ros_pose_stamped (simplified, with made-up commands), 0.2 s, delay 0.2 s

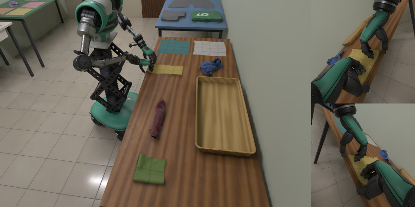R 350 -119 790, 17 13 -98, 77 60 22, 33, tips 15 23 124, 21 71 125, 4 71 125, -13 71 122, -28 73 109. L 353 -14 792, 16 -13 -98, -77 60 -21, 37, tips 15 -21 124, 21 -73 126, 4 -72 125, -13 -73 121, -28 -75 109. Base. Camera 644 -1498 1680, -13 74 -66, 99 14 -3
right_pose: {position: {x: 0.3497, y: -0.1186, z: 0.7899}, orientation: {x: 0.437, y: 0.893, z: 0.097, w: 0.048}}
right_gripper: {position: 0.0325}
right_thumb: {thumb_x: 0.0150, thumb_y: 0.0232, thumb_z: 0.1243}
right_index: {index_x: 0.0209, index_y: 0.0709, index_z: 0.1253}
right_middle: {middle_x: 0.0040, middle_y: 0.0705, middle_z: 0.1252}
right_ring: {ring_x: -0.0129, ring_y: 0.0709, ring_z: 0.1220}
right_little: {little_x: -0.0279, little_y: 0.0729, little_z: 0.1092}
left_pose: {position: {x: 0.3529, y: -0.0138, z: 0.7918}, orientation: {x: -0.436, y: 0.894, z: -0.093, w: 0.046}}
left_gripper: {position: 0.0367}
left_thumb: {thumb_x: 0.0148, thumb_y: -0.0206, thumb_z: 0.1244}
left_index: {index_x: 0.0212, index_y: -0.0726, index_z: 0.1256}
left_middle: {middle_x: 0.0035, middle_y: -0.0722, middle_z: 0.1251}
left_ring: {ring_x: -0.0127, ring_y: -0.0733, ring_z: 0.1215}
left_little: {little_x: -0.0280, little_y: -0.0753, little_z: 0.1092}
base: {forward: 0.0000, left: 0.0000, turn_left: 0.000}

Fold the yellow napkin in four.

right_pose: {position: {x: 0.3493, y: -0.1189, z: 0.7881}, orientation: {x: 0.437, y: 0.893, z: 0.095, w: 0.046}}
right_gripper: {position: 0.0330}
right_thumb: {thumb_x: 0.0151, thumb_y: 0.0230, thumb_z: 0.1243}
right_index: {index_x: 0.0209, index_y: 0.0706, index_z: 0.1253}
right_middle: {middle_x: 0.0040, middle_y: 0.0715, middle_z: 0.1262}
right_ring: {ring_x: -0.0129, ring_y: 0.0708, ring_z: 0.1220}
right_little: {little_x: -0.0278, little_y: 0.0727, little_z: 0.1091}
left_pose: {position: {x: 0.3532, y: -0.0145, z: 0.7887}, orientation: {x: -0.436, y: 0.894, z: -0.093, w: 0.046}}
left_gripper: {position: 0.0365}
left_thumb: {thumb_x: 0.0147, thumb_y: -0.0204, thumb_z: 0.1244}
left_index: {index_x: 0.0213, index_y: -0.0730, index_z: 0.1256}
left_middle: {middle_x: 0.0035, middle_y: -0.0732, middle_z: 0.1251}
left_ring: {ring_x: -0.0128, ring_y: -0.0741, ring_z: 0.1215}
left_little: {little_x: -0.0279, little_y: -0.0760, little_z: 0.1092}
